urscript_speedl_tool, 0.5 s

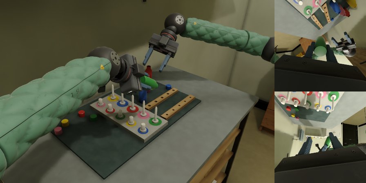R 66 365 808, -45 60 -66, 89 24 -38, 58. L 31 354 655, 55 56 61, -18 -63 75, 36. Base. Camera 610, 1 51 86, 100 -1 0

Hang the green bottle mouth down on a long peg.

speedl(in_tool([0.145, -0.044, -0.054, -0.31, 0.62, -0.22]), a=5) # right
rq_move(120) # right
speedl(in_tool([0.000, 0.018, 0.079, 0.54, 0.47, -0.01]), a=5) # left
rq_move(180) # left
set_base([0.000, 0.000, 0.000])
